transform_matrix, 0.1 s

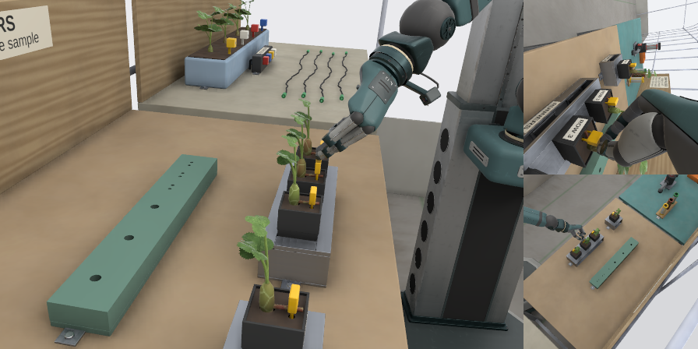R 435 -488 952, -13 -63 -77, 99 -16 -4, 0, tips 15 42 124, 17 53 125, 6 44 67. Base. Camera 1080 -545 1199, -91 -4 -41, -7 100 5
matrix: 0.102 0.986 -0.130 0.435 0.762 -0.161 -0.627 -0.488 -0.639 -0.035 -0.768 0.952; gripper: 0.000; thumb: 0.015 0.042 0.124; index: 0.017 0.053 0.125; middle: 0.006 0.044 0.067
base: 0.000 0.000 0.000

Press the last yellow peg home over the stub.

matrix: 0.099 0.987 -0.130 0.435 0.765 -0.159 -0.624 -0.489 -0.636 -0.037 -0.771 0.944; thumb: 0.016 0.046 0.123; index: 0.017 0.051 0.124
